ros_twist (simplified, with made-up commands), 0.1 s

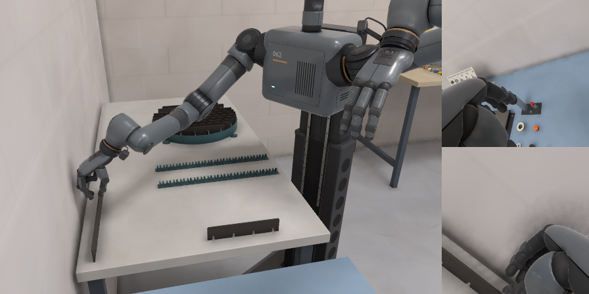R 734 -248 99, -1 0 -100, 87 -49 -1, 11, tips 17 33 123, 25 61 125, 6 60 124, -13 40 67. L 470 416 454, 1 1 -100, -100 -9 -1, 96, tips 17 13 122, 29 -106 123, 6 -107 125, -18 -107 121. Base. Camera 1127 717 725, -62 -65 -44, -73 69 0

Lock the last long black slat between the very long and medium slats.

right_twist: {linear: {x: 0.003, y: 0.003, z: -0.081}, angular: {x: 0.00, y: 0.00, z: 0.00}}
right_gripper: {position: 0.011}
right_thumb: {thumb_x: 0.000, thumb_y: 0.000, thumb_z: 0.000}
right_index: {index_x: 0.000, index_y: 0.000, index_z: 0.000}
right_middle: {middle_x: 0.000, middle_y: 0.000, middle_z: 0.000}
right_ring: {ring_x: 0.000, ring_y: 0.000, ring_z: 0.000}
left_twist: {linear: {x: 0.000, y: 0.000, z: 0.000}, angular: {x: 0.00, y: 0.00, z: 0.00}}
left_gripper: {position: 0.096}
left_thumb: {thumb_x: 0.000, thumb_y: 0.000, thumb_z: 0.000}
left_index: {index_x: 0.000, index_y: 0.000, index_z: 0.000}
left_middle: {middle_x: 0.000, middle_y: 0.000, middle_z: 0.000}
left_ring: {ring_x: 0.000, ring_y: 0.000, ring_z: 0.000}
cmd_vel: {linear: {x: 0.000, y: 0.000}, angular: {z: 0.00}}
